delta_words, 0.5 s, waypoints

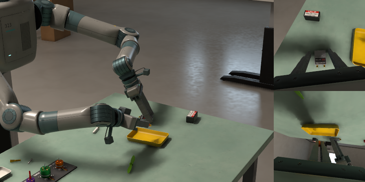R 23 780 1623, 59 46 67, -75 1 66, 8. L 49 839 1820, 45 89 -4, -7 -1 -100, 72. Camera 857, 0 37 93, 100 1 0

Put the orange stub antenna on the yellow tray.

R right 4 down 22 away 2 tipaway 0 close 8 L left 9 up 18
